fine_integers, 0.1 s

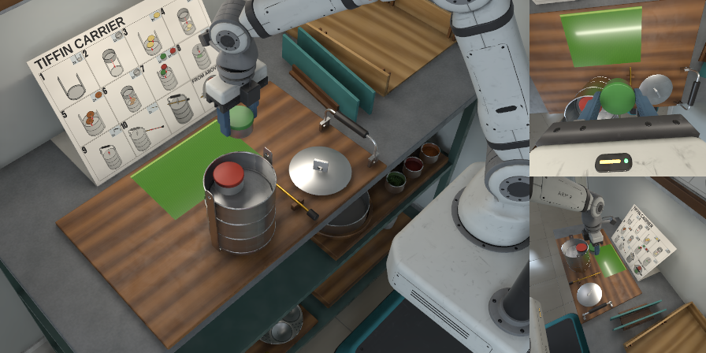R 507 254 217, 0 0 -100, -1 -100 0, 58. Base. Camera -125 806 1105, 44 -43 -79, -70 -71 0
50676,25416,21652,-31402,209,-34,5806,0,0,0

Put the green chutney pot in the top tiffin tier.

46399,28308,23633,-31398,213,49,5318,10,2,0
